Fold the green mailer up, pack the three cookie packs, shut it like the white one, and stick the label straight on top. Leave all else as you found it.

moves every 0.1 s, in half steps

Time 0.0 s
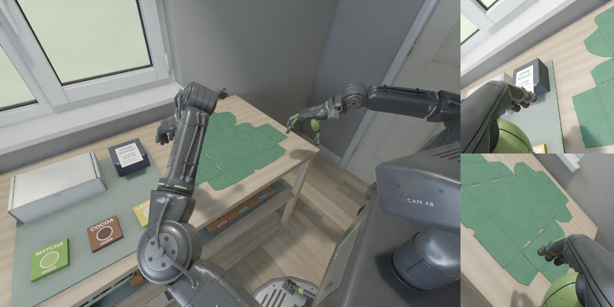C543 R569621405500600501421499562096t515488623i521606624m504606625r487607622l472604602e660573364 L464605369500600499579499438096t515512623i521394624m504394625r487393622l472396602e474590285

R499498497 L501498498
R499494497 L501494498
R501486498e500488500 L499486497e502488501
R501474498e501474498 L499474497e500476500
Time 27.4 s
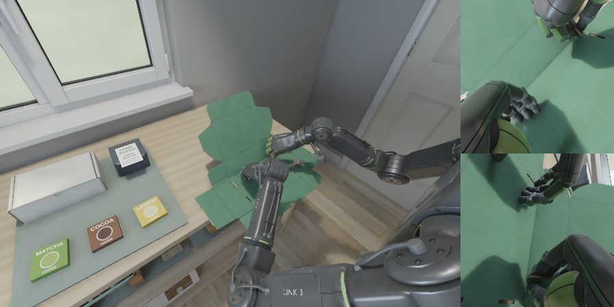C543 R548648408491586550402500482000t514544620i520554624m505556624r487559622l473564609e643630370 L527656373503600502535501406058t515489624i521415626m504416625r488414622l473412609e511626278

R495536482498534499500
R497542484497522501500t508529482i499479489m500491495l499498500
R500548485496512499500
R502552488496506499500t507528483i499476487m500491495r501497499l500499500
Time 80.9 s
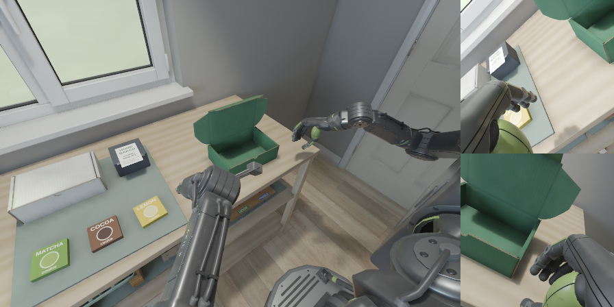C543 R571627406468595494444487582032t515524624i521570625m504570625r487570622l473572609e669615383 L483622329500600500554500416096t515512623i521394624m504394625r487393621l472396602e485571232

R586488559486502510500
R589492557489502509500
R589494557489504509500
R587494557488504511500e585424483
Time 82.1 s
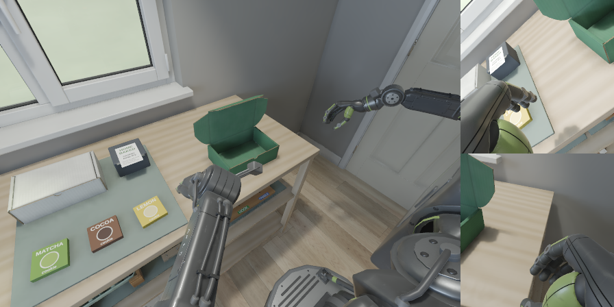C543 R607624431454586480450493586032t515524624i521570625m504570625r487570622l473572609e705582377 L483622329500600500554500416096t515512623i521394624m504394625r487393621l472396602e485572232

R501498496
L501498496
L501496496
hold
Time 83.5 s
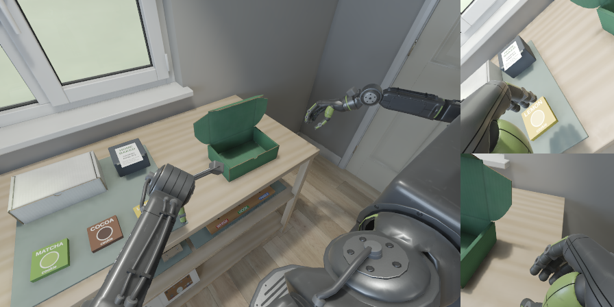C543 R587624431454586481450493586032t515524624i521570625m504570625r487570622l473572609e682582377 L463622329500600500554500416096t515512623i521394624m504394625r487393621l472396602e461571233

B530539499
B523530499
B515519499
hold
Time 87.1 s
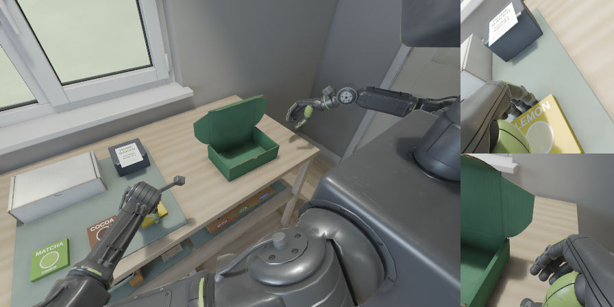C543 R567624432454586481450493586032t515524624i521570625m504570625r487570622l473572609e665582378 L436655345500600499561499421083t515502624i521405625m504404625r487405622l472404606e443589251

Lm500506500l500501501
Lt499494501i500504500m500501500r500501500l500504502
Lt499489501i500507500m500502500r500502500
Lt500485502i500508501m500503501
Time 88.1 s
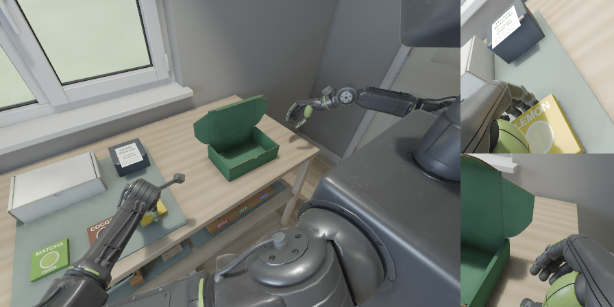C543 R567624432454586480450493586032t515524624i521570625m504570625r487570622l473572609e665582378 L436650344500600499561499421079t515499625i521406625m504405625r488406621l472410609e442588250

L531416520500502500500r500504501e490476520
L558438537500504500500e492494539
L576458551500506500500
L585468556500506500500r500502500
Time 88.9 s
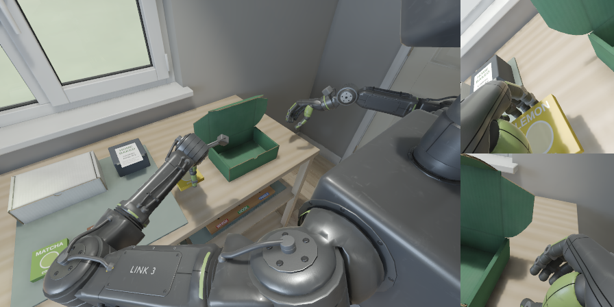C543 R567624432454586480450493586032t515524624i521570625m504570625r487570622l473572609e665582378 L468633366500600499555499417079t516499625i521406625m504406626r487406622l472410609e443591277

L591486552501502498500e529512593
L593490550e536514591
L595494551500502500500e544514592
L593496552e553512592
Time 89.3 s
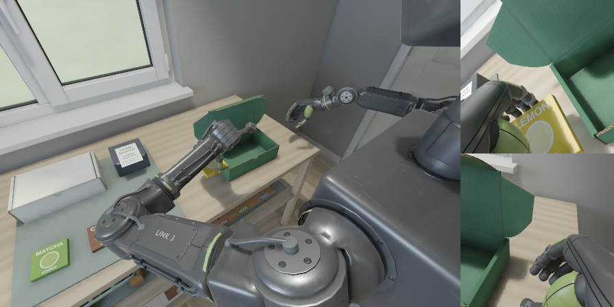C543 R567624433454586481450493586032t515524624i521570625m504570625r487570622l473572609e665582378 L488632378500600499554499416079t516499625i521406625m504406626r487406622l472410609e451594297

L587498557e558508588
L581498561e563502585
L576496570e569498581
L575500576e575496576
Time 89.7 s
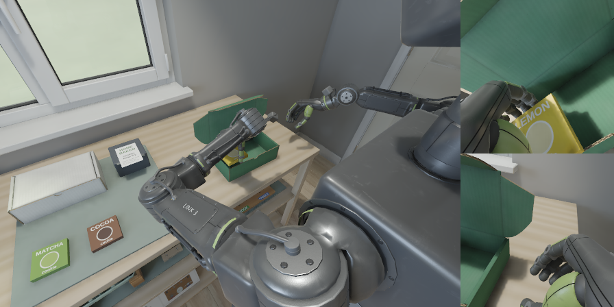C543 R568624433454586481450493586032t515524624i521570625m504570625r487570622l473572609e665582378 L506632393500600498554498416079t516499625i521406625m504406626r487406622l472410609e464595315

L572498577e578490571
L572498577e581482568
L570500577e578460565
L566508571e576448560
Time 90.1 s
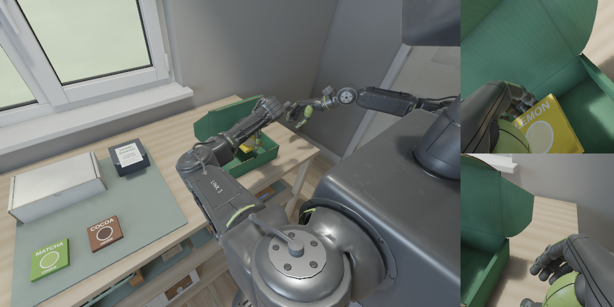C543 R568624433454586480450493586032t515524624i521570625m504570625r487570622l473572609e665582378 L520632409500600498554498416079t516499625i521406625m504406626r487406622l472410609e482590331

L542534553503500499500e561474538
L520566529t501488501
L503588511
L497592501
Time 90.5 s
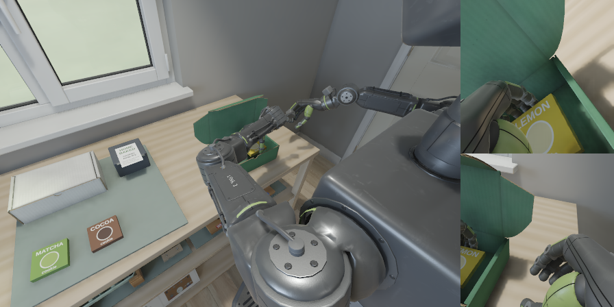C543 R567624433454586481450493586032t515524624i521570625m504570625r487570622l473572609e665582378 L526648417500600499554499416079t516500625i521406625m504406626r487406622l472410609e492590335

L495572496
L499546496
L499522496
hold
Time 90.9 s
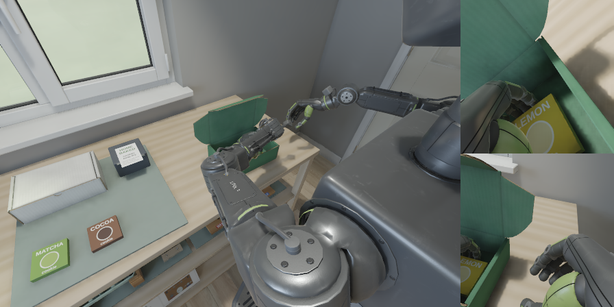C543 R568624432454586481450493586032t515524624i521570625m504570625r487570622l473572609e665582378 L526656417500600500554500416079t517500625i521406625m504406625r487406622l472410609e494596333

hold
L499504497
Lt499488500m501502500r500503500
L499498497500500500500
hold
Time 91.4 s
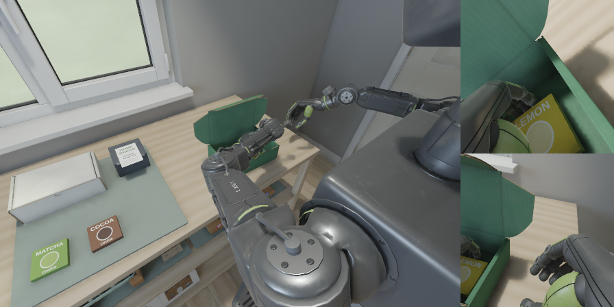C543 R568624432454586481450493586032t515524624i521570625m504570625r487570622l473572609e665582378 L526656417500600500554500416079t516500625i521406625m504406625r487407621l472410609e495596334

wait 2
Lt499489501i500506501m500502500
Lt500496500i500503500m500501500r500501500
Lt500501500i500499500m500499500r500499500l500499500
Lt500503500i500497500m500497500r500497500l500497499
Lt500504500i500495500m500495500r500495500l500496498
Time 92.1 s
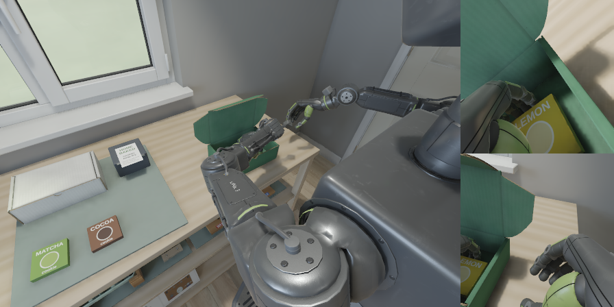C543 R568624433454586480450493586032t515524624i521570625m504570625r487570622l473572609e665582378 L526656417500600500554500416083t516503624i521405625m505405625r487405621l472409609e494596333

Lt500508499i500492499m500491500r500491500l500489495
Lt499506500i500495500m500491500r500493500l500492496
Li500497500m499492500l500493497
Lm499497500l500497498
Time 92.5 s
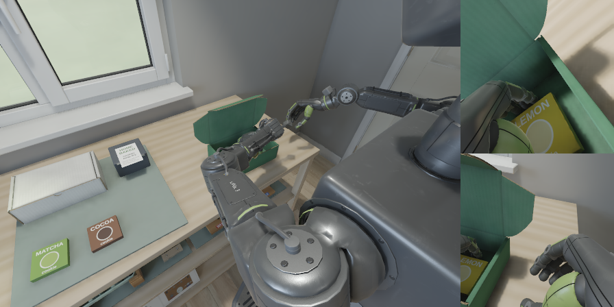C543 R568624433454586480450493586032t515524624i521570625m504570625r487570622l473572609e665582378 L526656417500600500554500416096t516510624i521397625m504396625r487397622l472401605e494596333

hold
Lm500502500
hold
L501494498m500503500
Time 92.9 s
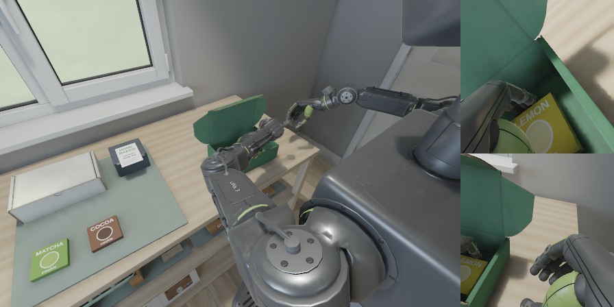C543 R568624433454586480450493586032t515524624i521570625m504570625r487570622l473572609e665582378 L526656417500600500554500416096t515510624i521399626m504395625r487397622l472398603e494596333

L502462492498500499500
L506422487
L505400483
L500400479e471440512
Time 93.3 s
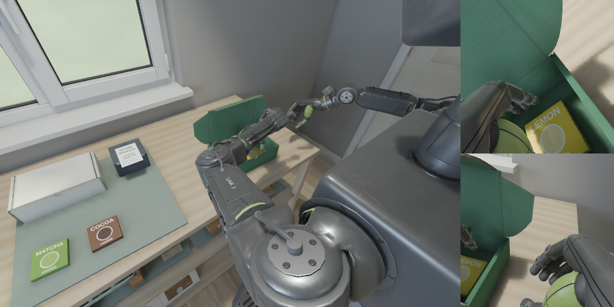C543 R568624433454586480450493586032t515524624i521570625m504570625r487570622l473572609e665582378 L527643415500600499554499416096t515509624i521399626m504397625r487397622l472398603e491591334

L482422463e450442499
L460454441e433470479
L442480425e421498458
L434490416e416506446
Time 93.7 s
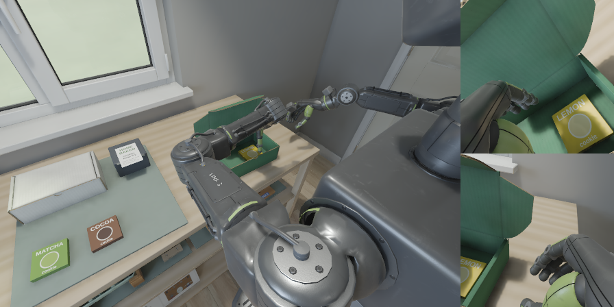C543 R568624433453586480450493586032t515524624i521570625m504570625r487570622l473572609e665582378 L521632407500600499554500416096t515509624i521399626m504397625r487397622l472398603e477584330

L431494413e419506439
L428496416e422502434
L424498423e427510425
L415502429
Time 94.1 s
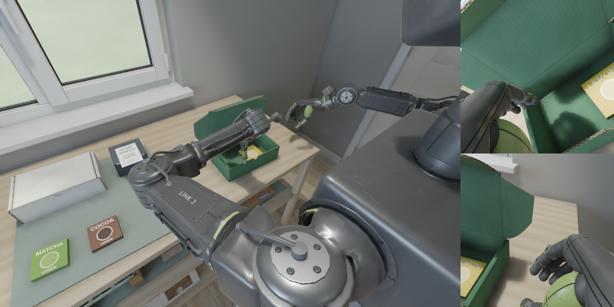C543 R567624432454586480450493586032t515524624i521570625m504570625r487570622l473572609e665582378 L504630387500600499554499416096t515509624i521399626m504397625r487397622l472398603e459585315

L409502436
L409502438500498500500t500503499i500496498m500497500r500497500l499497499
L408502439
L408502439l500498499e454484406
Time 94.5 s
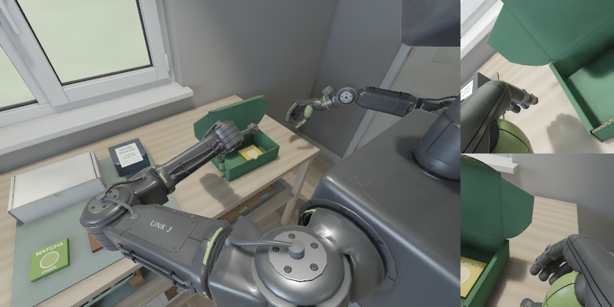C543 R567624432454586480450493586032t515524624i521570625m504570625r487570622l473572609e665582378 L485631374500600499555499416096t515511623i521399626m504395625r487394622l472396602e447585295

L408502439500498500500e461480404
L408502439e470482402
L410502440500498500500e478482403
L410504440500496500500e485482407
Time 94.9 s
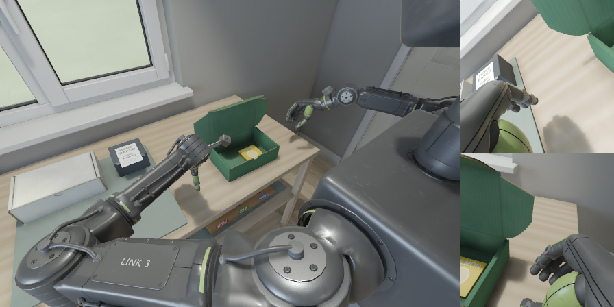C543 R567624432454586480450493586032t515524624i521570625m504570625r487570622l473572609e665582378 L467632362501600499556499417096t515512623i521399626m504394625r487394621l472395602e440581273

L410504440e492482407
L408504439500496500500e498480413
L408502439e503478417
L408502439500498500500e507478425
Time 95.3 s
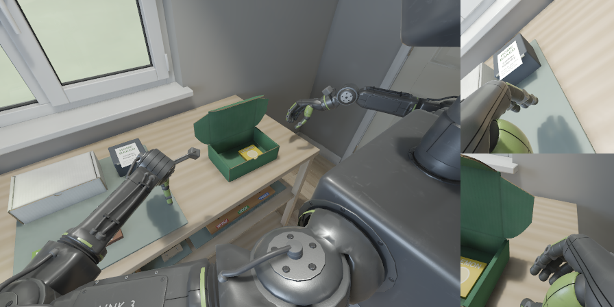C543 R567624432454586481450493586032t515524624i521570625m504570625r487570622l473572609e665582378 L448633350501600499558499419096t515512623i521399626m504394625r487394621l472395602e439577254

L408502439500496500500e509476432
L410502440
L410504440499498502500
L410502440499498502500
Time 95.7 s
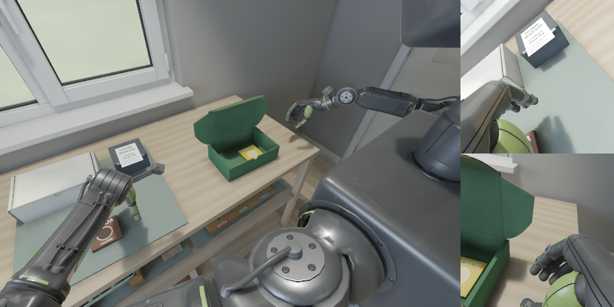C543 R567624432454586481450493586032t515524624i521570625m504570625r487570622l473572609e665582378 L425634335501600499560499420096t515512623i521399626m504394625r487394621l472395602e441572240

L410502440500496500500
L413502443
L441502460
L478500485
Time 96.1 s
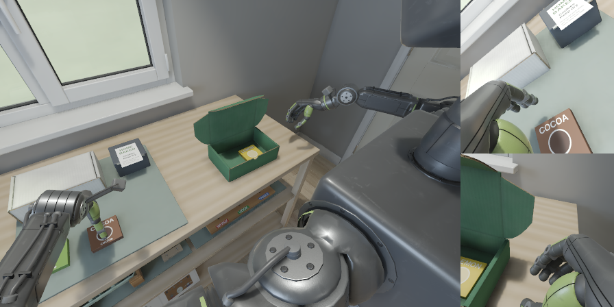C543 R567624432454586481450493586032t515524624i521570625m504570625r487570622l473572609e665582378 L408635324501600499561499421096t515512623i521399626m504394625r487394621l472395602e444570234

L499498497
hold
hold
hold
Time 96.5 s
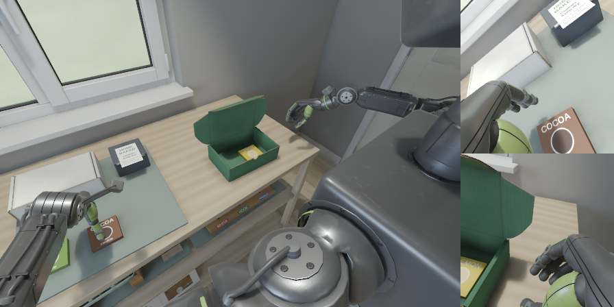C543 R567624432454586481450493586032t515524624i521570625m504570625r487570622l473572609e665582378 L408635324501600499561499421096t515512623i521399626m504394625r487394621l472395602e444570233

L497534503500504500500
L496568507500508500500
L496576507500508500500
L497564503502508501500
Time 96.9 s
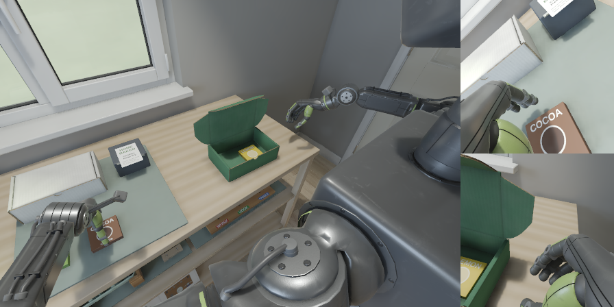C543 R567624432454586481450493586032t515524624i521570625m504570625r487570622l473572609e665582378 L407645325501600499558498419096t515512623i521399626m504394625r487394621l472395602e443574237

L499550502
L500536500
L501520498
hold
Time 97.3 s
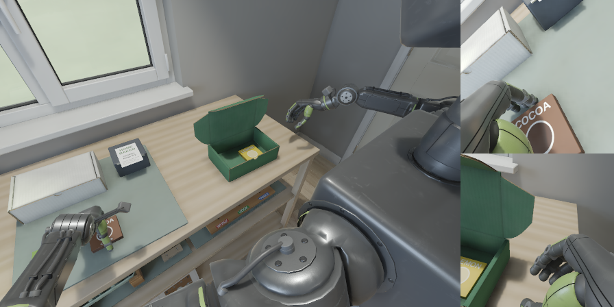C543 R567624432454586481450493586032t515524624i521570625m504570625r487570622l473572609e665582378 L406655325501600499556499417096t515512623i521399626m504394625r487394621l472395602e442577239

hold
Lt500490502i500502500m500507501r500506500l500504502
Li500509500m500513501r500512500l500509505
Lt500492501m500513500r500512500
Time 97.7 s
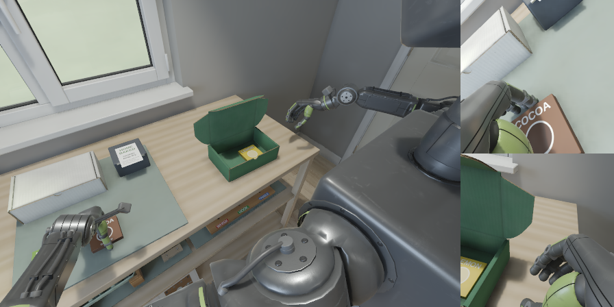C543 R567624432454586481450493586032t515524624i521570625m504570625r487570622l473572609e665582378 L407655325501600500556499417094t515507624i521401626m504396625r487397622l472398603e442577239

Lt500496500i500494498m500510500r500505500
L501500498498500499500t500501500m500505500r500503500l500503501
Lt500497501i500501500m501500500r500501500l500503501
Lt500493501i500509501m500501500
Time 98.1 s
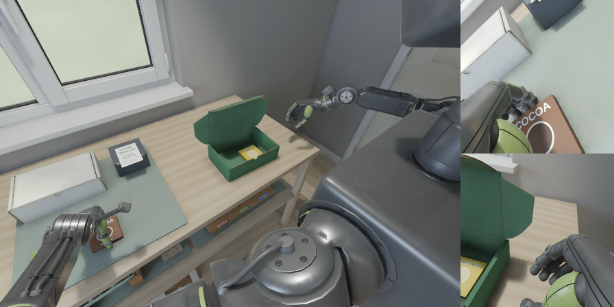C543 R567624432454586481450493586032t515524624i521570625m504570625r487570622l473572609e665582378 L406655325500600499556499417088t515504624i521398625m504405625r487406621l472405607e442577239

Lt500487501i500511501m500502500r500502500
hold
Lm500504501l500502501
Li500506501m500505501r501503500
Lt499490501
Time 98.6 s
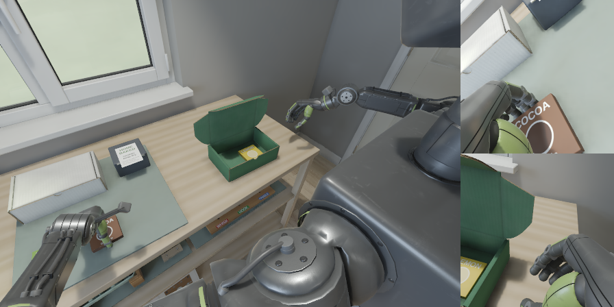C543 R567624432454586481450493586032t515524624i521570625m504570625r487570622l473572609e665582378 L406655325500600499556499417080t516500625i521405626m504405625r487406621l472408608e442577239

Lm500505500
L503494499
L504458499
L511422504
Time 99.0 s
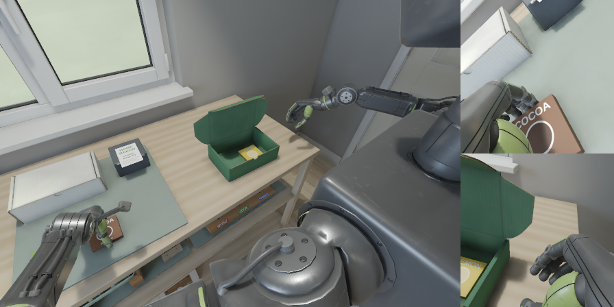C543 R567624432454586481450493586032t515524624i521570625m504570625r487570622l473572609e665582378 L407652325501600499556499417080t516500625i521406626m504406625r488406621l472409608e443576238

L534422519e499472491
L559446538e495486509
L578466552
L589480557500502500500
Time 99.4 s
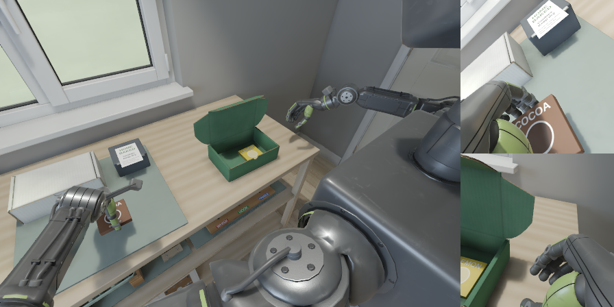C543 R567624432454586481450493586032t515524624i521570625m504570625r487570622l473572609e665582378 L418640333501600499556499417080t515500625i521406626m504406625r488406621l472409608e442573239

L590486560
L590486560
L592484561
L593484559t500490501i500505500m500503500r500503501
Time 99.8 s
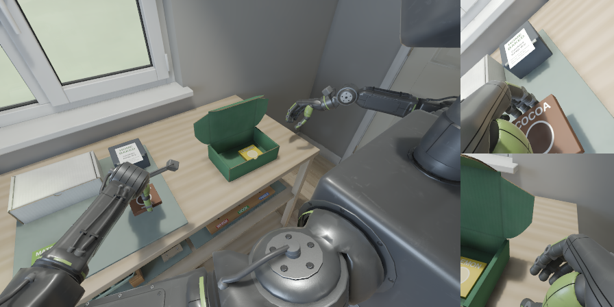C543 R567624432454586481450493586032t515524624i521570625m504570625r487570622l473572609e665582378 L435637344500600499555499417080t515500625i521406626m504406625r488406621l472409608e440577250

L591484558500502500500e494514573
L591484558e497512581
L591484558e503516589
L591486556501502498500r500501500e511520592
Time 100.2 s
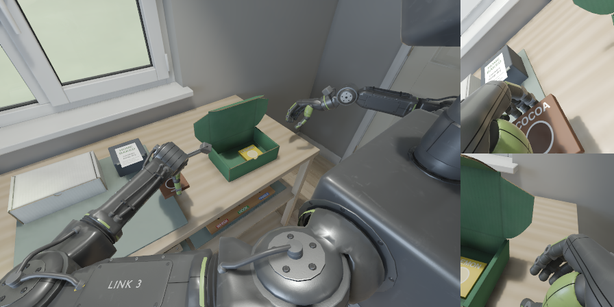C543 R567624432454586481450493586032t515524624i521570625m504570625r487570622l473572609e665582378 L457634359500600499555499416080t516501625i521406626m504406625r487406622l472409608e439580268

L591488556e517518593
L592488554e524514598
L595492551e530514598
L594494548e539514596
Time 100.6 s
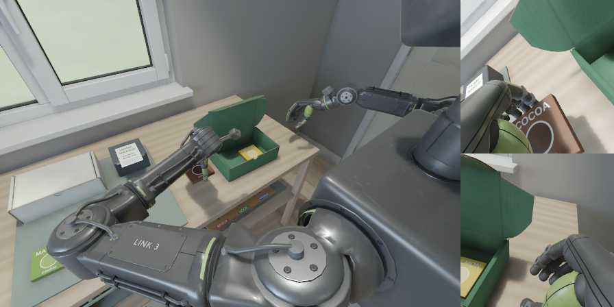C543 R567624433454586481450493586032t515524624i521570625m504570625r487570622l473572609e665582378 L477632372500600499554499416080t516500625i521406626m504406625r487406622l472409608e444584289

L593496550e547512597
L588496555e554508595
L578498565e560506590
L569498574e563502585
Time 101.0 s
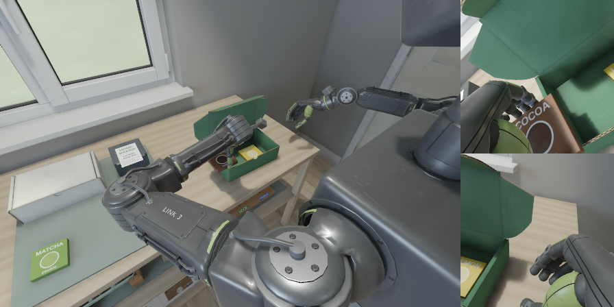C543 R568624433454586481450493586032t515524624i521570625m504570625r487570622l473572609e665582378 L496632385500600499554499416080t516500625i521406626m504406625r487406622l472409608e455586309

L558500583
L547508584
L530534564
L514566536
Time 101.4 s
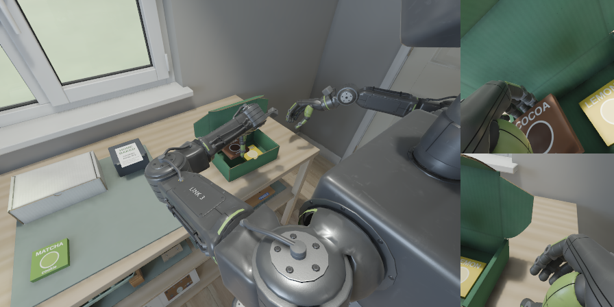C543 R568624433454586480450493586032t515524624i521570625m504570625r487570622l473572609e665582378 L506635402500600499554499416080t516500625i521406626m504406625r487406622l472409608e468587323

L502588513e525538502
L496594501e518540495
L497574497
L499548496
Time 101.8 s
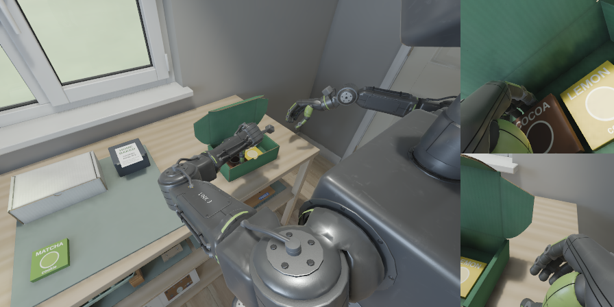C543 R567624432454586480450493586032t515524624i521570625m504570625r487570622l473572609e665582378 L507654404500600499554499416080t516500625i521406626m504406625r487406622l472409608e473595322

L499518497500500500500
L499504497
hold
hold
Lt500492500i500504500m501502500
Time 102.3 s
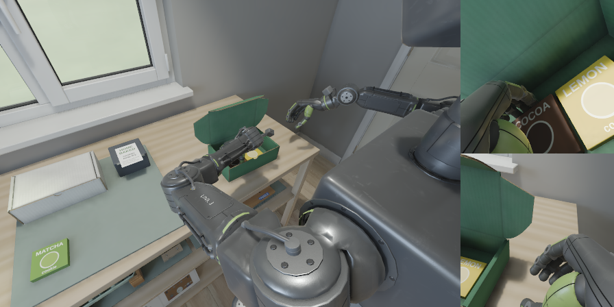C543 R568624433454586481450493586032t515524624i521570625m504570625r487570622l473572609e665582378 L507656404500600500554500416080t516501625i521406625m504406625r487406622l472409608e473597322

Lt500497500i500501500m500501500r500501500
L497502495t500501500i500499500m500499500r500499500l500499500
Lt500503500i500497500m500497500r500496500l500497499
Lt500504500i500495500m500495500r500495500l500495498
Lt500507499m500490500r500492500l500492496
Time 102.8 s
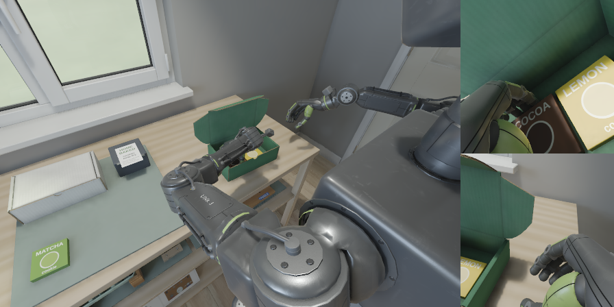C543 R568624432454586481450493586032t515524624i521570625m504570625r487570622l473572609e665582378 L507656404500600500554500416084t516503625i521404625m504405624r487404622l472407608e473597322

Li500495500m500490501l500492496
Lm500490501
Lt499500500
hold
